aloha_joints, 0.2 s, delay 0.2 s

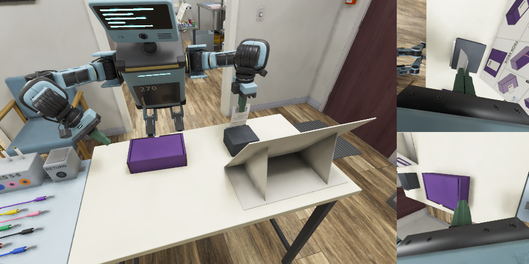R joints 132 41 -91 77 123 -78 19, 606 -177 143, 0 54 -84, 28 -81 -52, 0. L joints 142 50 -91 83 -79 106 -51, 558 351 193, 1 1 -100, 100 10 1, 0. Torso joints 343. Base. Camera 1200 84 618, -77 11 -62, 16 99 -2
[2.484, 0.876, -1.586, 1.441, -1.383, 1.853, -0.885, 0.00, 2.307, 0.709, -1.586, 1.338, 2.141, -1.364, 0.339, 0.00, 0.343, 0.000, 0.000, 0.000]

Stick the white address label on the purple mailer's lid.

[2.517, 0.824, -1.608, 1.701, -1.458, 1.649, -0.616, 0.00, 2.307, 0.710, -1.586, 1.339, 2.141, -1.364, 0.339, 0.00, 0.343, 0.000, 0.000, 0.000]
